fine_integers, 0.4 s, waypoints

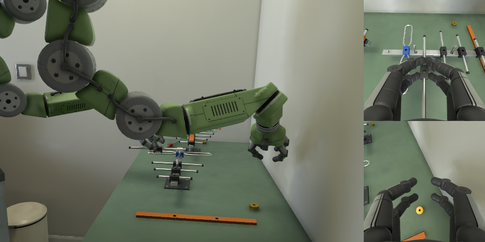R 605 -333 176, 64 30 -70, 42 -91 0, 26, tips 18 -21 147, 18 21 147, -18 21 146, -18 -21 147. L 457 29 142, 52 -54 -66, -72 -69 -1, 0, tips 18 8 146, 18 -5 146, -18 -15 146, -18 16 146. Base. Camera -179 -788 444, 66 72 -20, 74 -67 4
60547,-33344,17578,-26909,-5940,-11197,2589,1844,-2124,14688,1842,2066,14678,-1842,2131,14628,-1842,-2104,14652,45715,2923,14247,23948,-10263,10837,0,1844,774,14591,1842,-523,14604,-1842,-1519,14635,-1842,1571,14635,0,0,0

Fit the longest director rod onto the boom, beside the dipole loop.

60553,-33348,17566,-26913,-5944,-11197,2571,1844,-2133,14687,1842,2076,14673,-1842,2063,14618,-1842,-2053,14643,48099,387,14143,23948,-10261,10840,0,1845,530,14532,1842,-207,14397,-1842,-1110,14515,-1842,1162,14517,-3,8,-1
